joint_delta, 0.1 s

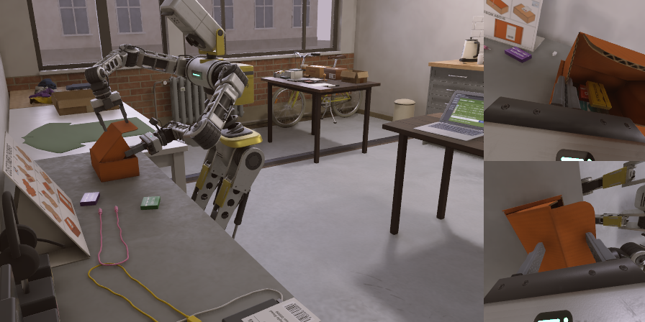R joints 107 9 -112 69 -55 87 -36, 463 -28 182, -26 1 -97, -97 1 26, 80. L joints 52 38 -97 124 -26 -90 100, 455 110 95, 96 2 -27, 4 -100 5, 2. Torso joints 402. Base. Camera 771 1696 563, -43 -85 -31, -89 46 -2

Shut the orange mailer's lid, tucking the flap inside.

R509516482564446425538499 L502500504502510499497498
